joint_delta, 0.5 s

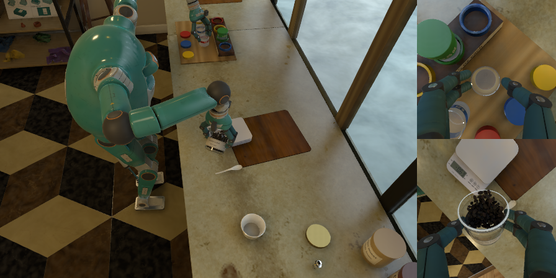R joints 134 105 -112 105 -69 89 -126, 400 -430 130, 4 5 -100, 86 -51 1, 62, tips 0 -43 145, 12 37 146, -12 36 146. L joints 86 108 -74 122 -70 56 -107, 418 333 57, 28 -30 -91, -74 -67 -1, 52, tips 0 35 145, 12 -34 147, -12 -34 146. Torso joints 463. Base. Camera 283 -1107 983, 7 62 -78, 99 -10 1

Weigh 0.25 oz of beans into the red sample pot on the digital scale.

R501500500500500501500485t500539488i500468491m500468491 L485491492502481484509478t500487498i500510498m500510498 B500500500
